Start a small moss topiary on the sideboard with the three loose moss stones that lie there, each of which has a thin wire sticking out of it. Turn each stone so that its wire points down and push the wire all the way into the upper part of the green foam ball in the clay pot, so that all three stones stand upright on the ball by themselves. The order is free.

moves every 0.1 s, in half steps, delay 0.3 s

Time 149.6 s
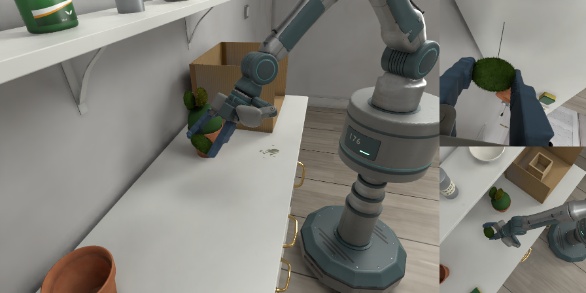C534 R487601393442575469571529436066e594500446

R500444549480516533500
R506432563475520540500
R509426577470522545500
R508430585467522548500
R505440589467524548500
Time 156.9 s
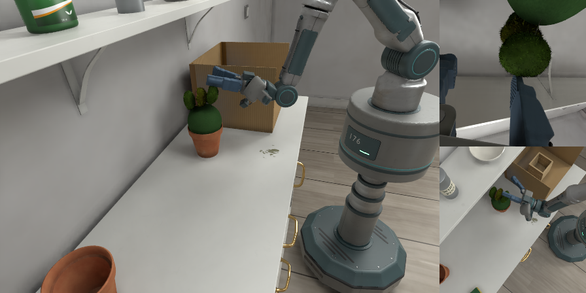C534 R486572452403475499501499400090e586502461

R502506501
hold
hold
R500504500
hold
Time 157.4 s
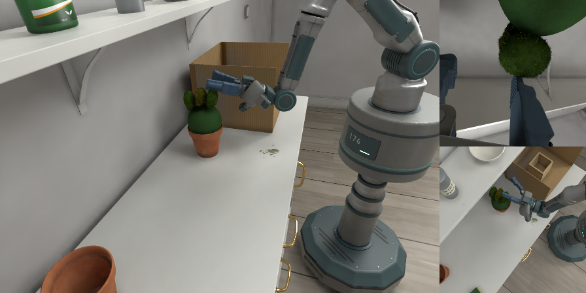C534 R486575452403474499501498400090e584504461

hold
hold
hold
hold
R520480498
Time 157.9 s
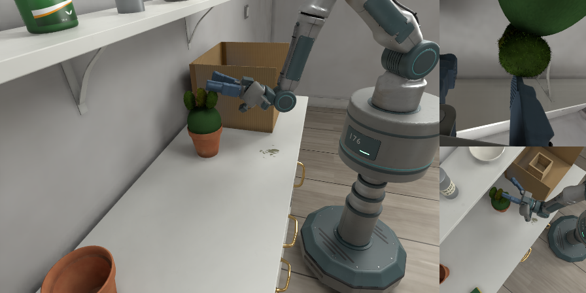C534 R485576452403475499501498400090e584505461

R541462497
R561446496
R570444493
R573444489
R571448491
R560456491
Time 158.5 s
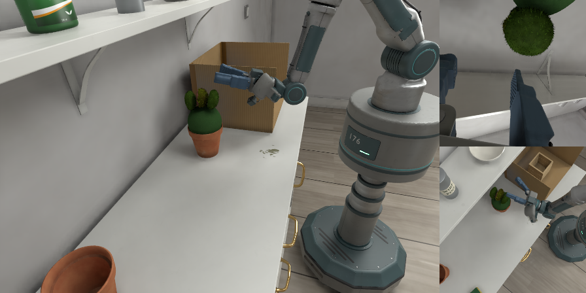C534 R495568451403475499501499400090e590498461

R545466492
R525480496
R509492499
hold
hold
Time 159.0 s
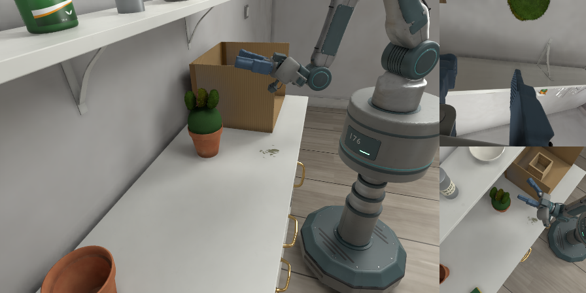C534 R510557449403475499501499400090e606486460

hold
hold
hold
hold
hold
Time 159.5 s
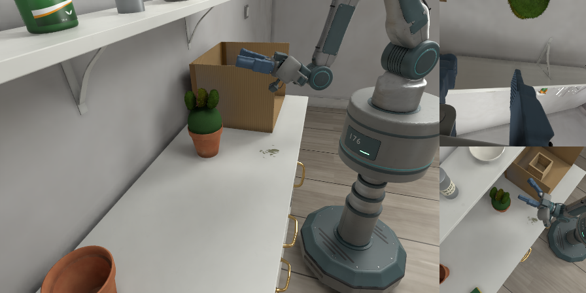C534 R510557449403475499501499400090e607486460

hold
hold
hold
hold
hold
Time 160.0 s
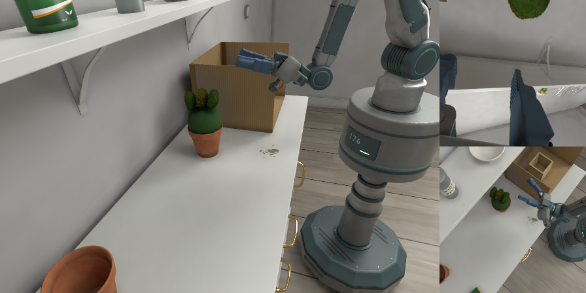C534 R510557449403475499501499400090e607486460

done
